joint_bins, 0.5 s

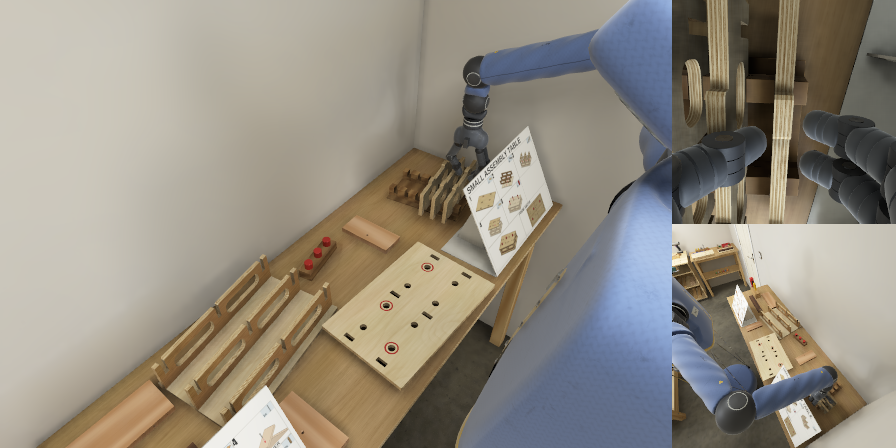R joints 97 67 -122 80 -66 7 -90, 707 -723 123, -2 0 -100, -97 -23 2, 24, tips 0 -24 176, 15 22 178, -15 22 178. Torso joints 864. Base. Camera 45 472 1083, 56 -49 -67, -70 -72 -5

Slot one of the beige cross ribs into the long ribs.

124 127 128 126 132 128 128 40 128 128 129 128 128 128 128 128 128 127 128 128 128
